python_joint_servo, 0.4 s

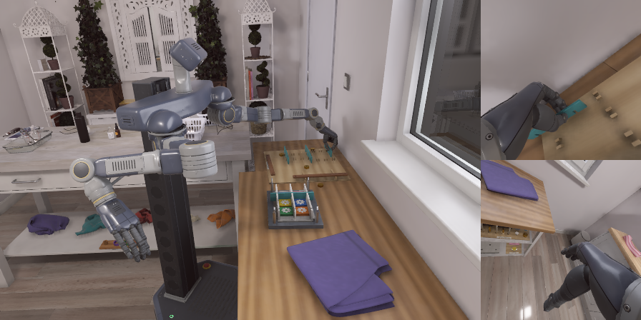R joints 45 101 89 111 -75 -115 -135, 140 -525 203, 0 0 -100, 96 -27 0, 96, tips 15 -12 123, 21 106 124, 4 106 125, -13 107 122, -28 104 102. L joints 66 76 -73 18 91 -50 -37, 507 717 45, 0 0 -100, -94 -35 0, 1, tips 15 -39 124, 23 -55 125, 6 -55 125, -10 -41 58, -21 -40 53. Torso joints 532. Base. Camera 716 -1077 755, -36 84 -40, 93 37 -5
right.servo_j([0.778, 1.759, 1.553, 1.934, -1.310, -2.006, -2.350])
right.gripper.move(0.096)
right.move_thumb(0.015, -0.012, 0.123)
right.move_index(0.021, 0.106, 0.124)
right.move_middle(0.004, 0.106, 0.125)
right.move_ring(-0.013, 0.107, 0.122)
right.move_little(-0.028, 0.104, 0.102)
left.servo_j([1.146, 1.319, -1.277, 0.313, 1.592, -0.868, -0.648])
left.gripper.move(0.001)
left.move_thumb(0.015, -0.039, 0.124)
left.move_index(0.023, -0.055, 0.125)
left.move_middle(0.006, -0.055, 0.125)
left.move_ring(-0.010, -0.041, 0.058)
left.move_little(-0.021, -0.040, 0.053)
torso.move(0.532)
base.move(0.000, 0.000, 0.000)

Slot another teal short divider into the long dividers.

right.servo_j([0.779, 1.760, 1.552, 1.934, -1.311, -2.007, -2.350])
left.servo_j([1.255, 1.365, -1.372, 0.545, 1.601, -0.917, -0.526])
left.gripper.move(0.000)
left.move_thumb(0.017, -0.058, 0.116)
left.move_index(0.021, -0.045, 0.121)
left.move_middle(0.005, -0.045, 0.120)
left.move_ring(-0.010, -0.042, 0.056)
left.move_little(-0.021, -0.042, 0.051)
